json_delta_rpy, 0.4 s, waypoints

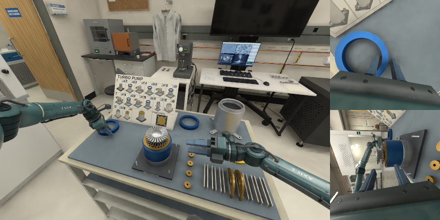R 452 -15 156, 10 98 -16, 21 -18 -96, 50. L 572 439 32, 22 -25 -94, -76 -65 -1, 32. Base. Head 11 34. Camera 116 17 548, 81 16 -57, 20 -98 0

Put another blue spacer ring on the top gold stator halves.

{"right": {"position": {"x": -56.5, "y": 32.5, "z": 8.1}, "rotation": {"roll": -13.9, "pitch": -12.5, "yaw": 4.2}}, "left": {"position": {"x": 0.0, "y": 0.0, "z": -5.0}, "rotation": {"roll": 0.2, "pitch": 0.0, "yaw": 0.1}, "grip": 0.00}}
